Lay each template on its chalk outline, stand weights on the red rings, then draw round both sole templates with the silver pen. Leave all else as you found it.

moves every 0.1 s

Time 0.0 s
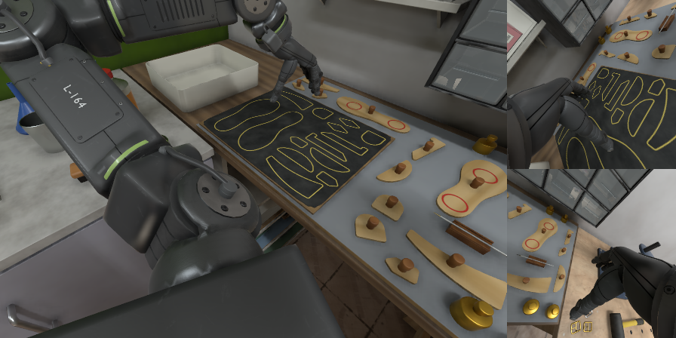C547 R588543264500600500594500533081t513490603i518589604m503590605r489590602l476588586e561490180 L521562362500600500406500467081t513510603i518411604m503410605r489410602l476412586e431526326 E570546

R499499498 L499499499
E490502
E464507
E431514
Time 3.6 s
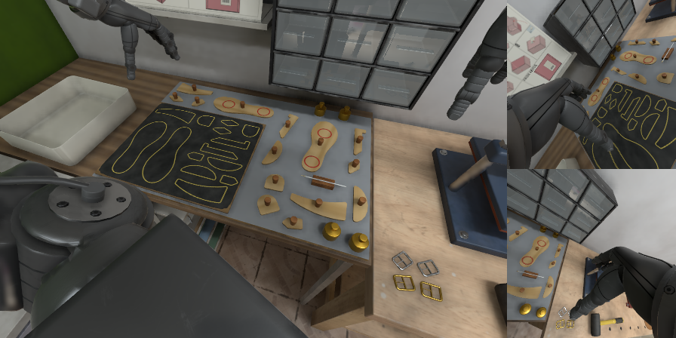C553 R558539305500600500565500576081t513490603i518589604m503590605r489590602l476588586e577487219 L451558356500600500435500424081t513510603i518411604m503410605r489410602l476412586e391524280 E540552

R500472498e500473501 L500472499e500474501
R501472498e500473501 L500471499e500473501
R501473499e500473501 L501472499e500473501
R501473499e499473501 L501473498e500473500
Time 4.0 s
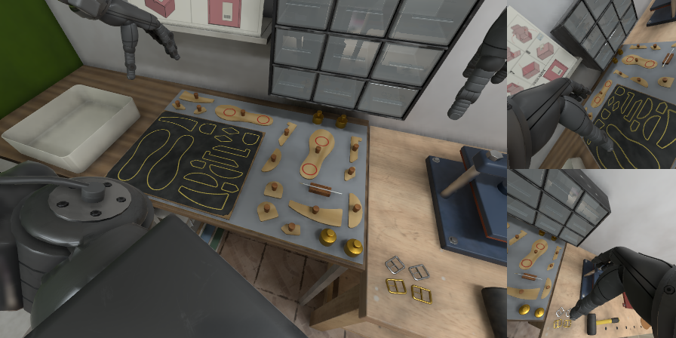C553 R558539305500600500565500576081t513490603i518589604m503590605r489590602l476588586e577487219 L451558356500600500435500424081t513510603i518411604m503410605r489410602l476412586e391524280 E540552

R500473498e499473501 L501473498e500474500
R500473498e499473500 L500473498e500474500
R500473498e500474500 L500472498e500474500
R500474498e500474501 L500473498e500474500
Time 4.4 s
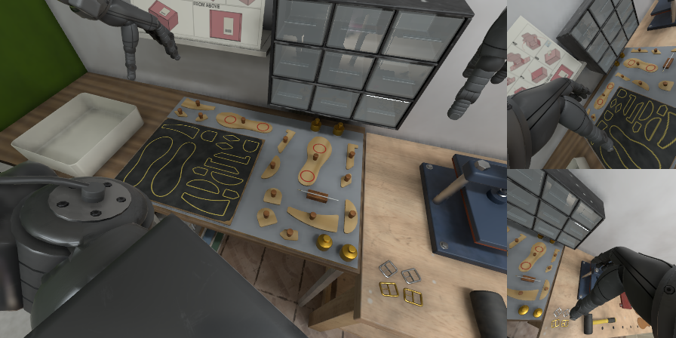C553 R558539305500600500565500576081t513490603i518589604m503590605r489590602l476588586e577487219 L451558356500600500435500424081t513510603i518411604m503410605r489410602l476412586e391524280 E540552

R500473498e500474501 L500473498e500474500
R500473498e500473501 L500473498e500474500
R500473498e500473501 L500473498e500473500
R500474498e500473501 L500474498e500473500
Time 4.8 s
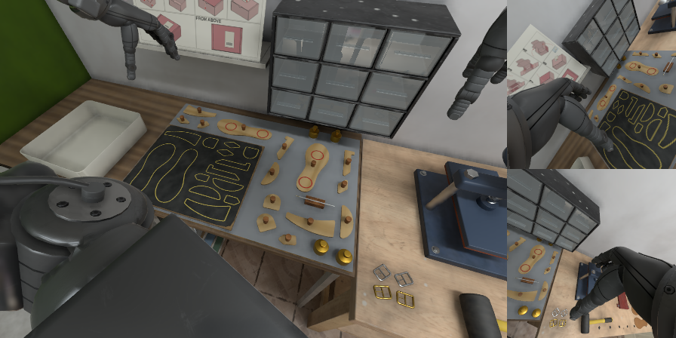C553 R558539305500600500565500576081t513490603i518589604m503590605r489590602l476588586e577487219 L451558356500600500435500424081t513510603i518411604m503410605r489410602l476412586e391524280 E540552

R500476498e500473501 L500476498e500473500
R500480498e500475501 L500480498e500476500
R500485498e500481501 L500484498e500482500
R500491498e500489501 L500490498e500489500
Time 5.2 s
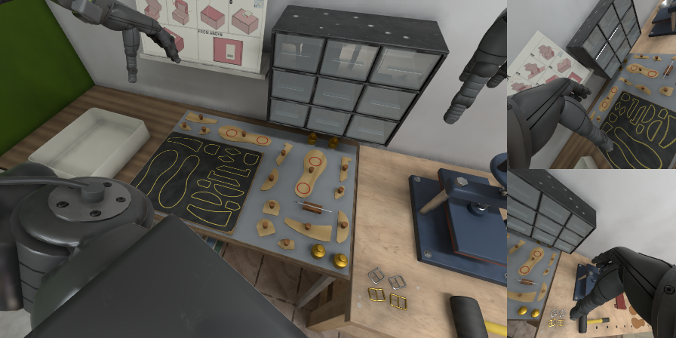C553 R558540306500600500565500576081t513490603i518589604m503590605r489590602l476588586e577487219 L451560356500600500435500424081t513510603i518411604m503410605r489410602l476412586e391524280 E540552

hold
hold
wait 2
Lr500501500
Li501500500r500515501l500505502
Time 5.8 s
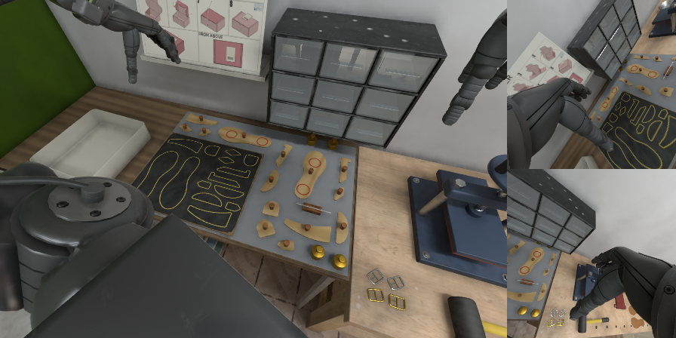C553 R558541305500600500565500576081t513490603i518589604m503590605r489590602l476588586e577488219 L451560356500600500435500424081t513510603i518411604m503410605r489410602l476412586e391524280 E540552

Li502500500m501500500r500540492l503528506
Lm502500500r502553468l506550491
Lr502538454l506548467
Ll502527462
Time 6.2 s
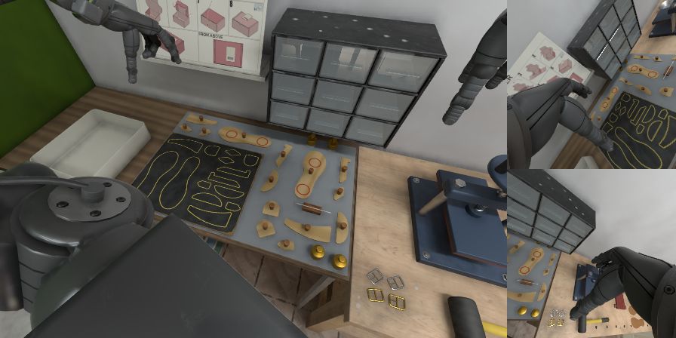C553 R558541305500600500565500576081t513490603i518589604m503590605r489590602l476588586e577487219 L451560356500600500435500424081t513510603i520411604m505410605r491465573l481463578e391524280 E540552

Ll501504474
Ll501499492
R502500497 L502500499t500498501i500505501m500502500r500500498l501499496
R511509491501499499500 L508512505500501500500t500493501i500511501m500508500
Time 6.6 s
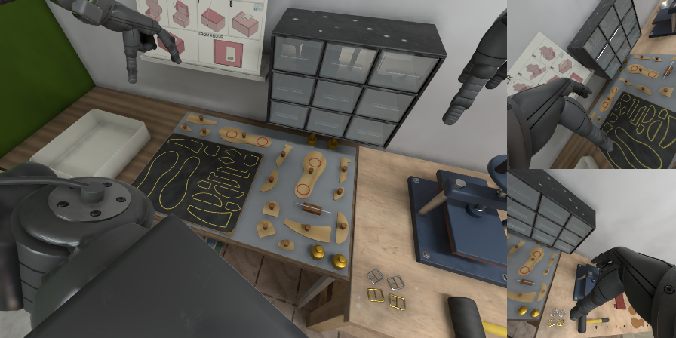C553 R558541305500600500565500576081t513490603i518589604m503590605r489590602l476588586e577488219 L451560356500600500435500424081t513510603i520412605m505411605r491466556l482468552e391524280 E540552

R524520484502498499500 L517527512500502500500t500489501i500514501m500512500
R539533476503497497500e535516475 L528545520500504500500t500488501i500512500m500512500l500500499
R551542470505496497500e545525468 L538557524501506500500t500488500i500511500m500512500
R557548466506495496500e554537463 L547564521501508500500t500488500i500511500m500512500
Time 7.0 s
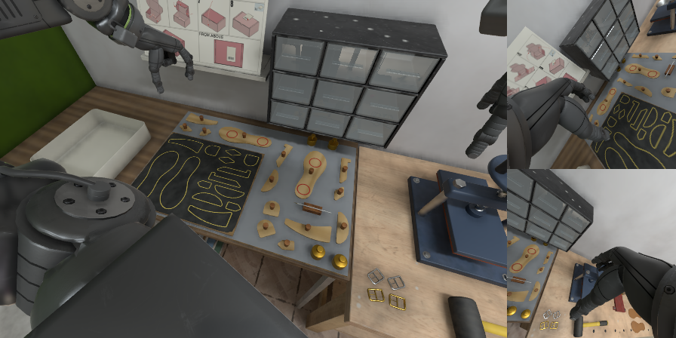C553 R570550299503600503562496578081t513490603i518589604m503590605r489590602l476588586e587492212 L459572362500600499432500426057t513497605i520429605m505425605r491466555l482467550e393526290 E540552

R558549463507494495500e555545457 L553566515501509500500t500489500i500511500m500512500
R557548460507493495500e554557451 L558563504501509500500t500489500i500505500m500511500
R555546457507493494500e548566442 L561559493501509500500t500497500i500504500m500505500
R553543451508493494500e541582430 L565552481501509500500t500497500m500503500
